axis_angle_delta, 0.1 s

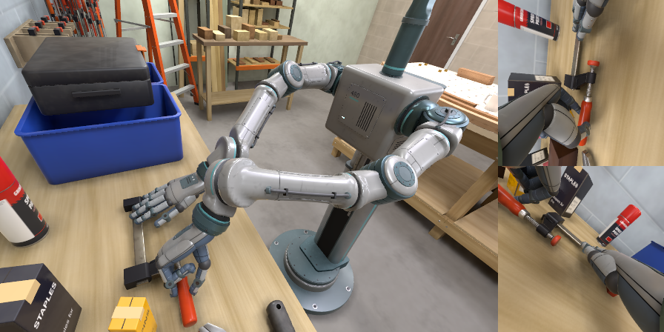R 754 62 -22, 21 0 -98, 98 -4 21, 27, tips 55 104 75, 27 141 91, 4 150 97, -18 142 92, -40 120 81. L 779 259 21, 9 54 -84, -89 42 18, 1, tips 17 -37 120, 15 -72 123, 7 -33 70, -8 -28 66, -17 -31 57. Camera 802 468 470, -40 -68 -61, -89 44 9

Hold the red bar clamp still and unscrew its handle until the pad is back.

right position: -0.1 0.0 -0.5; rotation: 0.13 0.99 -0.02 1.3; gripper: 2.3; thumb: 0.0 0.0 0.0; index: 0.0 0.0 0.0; middle: 0.0 -0.8 0.9; ring: 0.0 0.0 0.0; little: 0.1 0.0 0.0
left position: 0.0 0.1 -0.3; rotation: -0.06 -1.00 0.00 10.2; gripper: 0.0; thumb: 0.0 0.0 0.0; index: 0.0 0.1 0.0; middle: 0.0 0.0 0.0; ring: 0.0 0.0 0.0; little: 0.0 0.0 0.0
